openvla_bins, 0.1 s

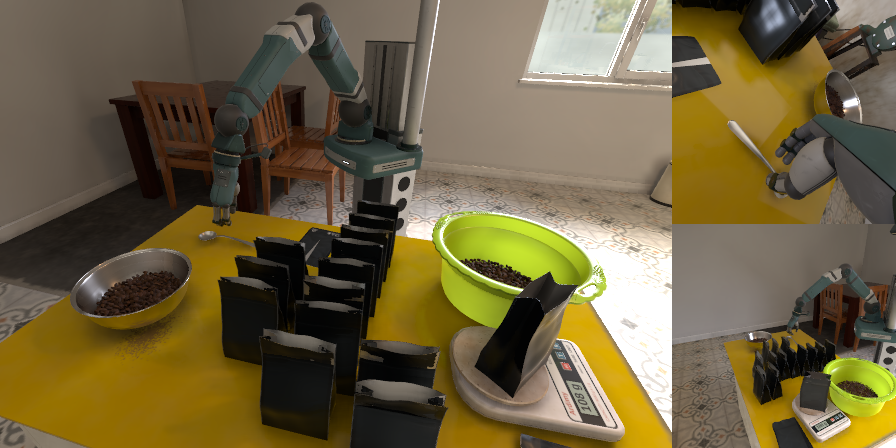R -277 -22 829, -15 61 78, -16 76 -63, 25, tips 15 27 124, 21 67 125, 5 66 125. Camera 487, 3 -87 -50

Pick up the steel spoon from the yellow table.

126 128 129 135 130 124 65 128 128 128 128 128 128 128 128 128
